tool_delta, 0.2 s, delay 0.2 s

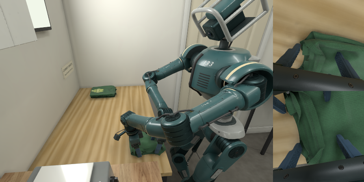R 93 636 613, -22 98 -2, -13 -1 99, 85. L -1 636 591, 22 98 4, -14 -1 99, 85. Base. Camera 1458, -1 44 90, 100 2 0

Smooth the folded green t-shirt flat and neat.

R500499501501500500499 L500499501501500500499
